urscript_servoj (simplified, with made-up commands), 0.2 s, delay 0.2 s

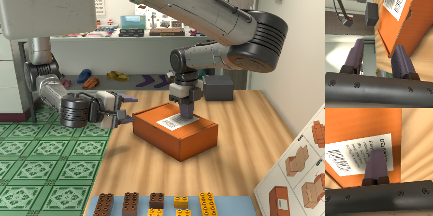R joints 62 16 -105 98 57 -74 -11, 392 -1 87, 3 1 -100, 98 20 3, 0. L joints -2 19 -86 112 -78 -97 -1, 216 33 127, 95 19 -23, -23 -4 -97, 50. Torso joints 448. Base. Camera -119 -817 510, 43 82 -39, 88 -47 -1
right: servoj([1.0824, 0.2841, -1.8251, 1.7186, 0.9969, -1.2832, -0.1846])
right: rq_move(255)
left: servoj([-0.0418, 0.3280, -1.4931, 1.9537, -1.3586, -1.7013, -0.0244])
left: rq_move(121)
set_torso([0.448])
set_base([0.000, 0.000, 0.0000])

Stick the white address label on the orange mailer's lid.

right: servoj([1.0630, 0.3198, -1.8456, 1.8716, 0.9349, -1.3357, -0.0678])
right: rq_move(179)
left: servoj([-0.0992, 0.3842, -1.4606, 2.0396, -1.3707, -1.6783, -0.0546])
set_base([0.000, 0.000, 0.0002])
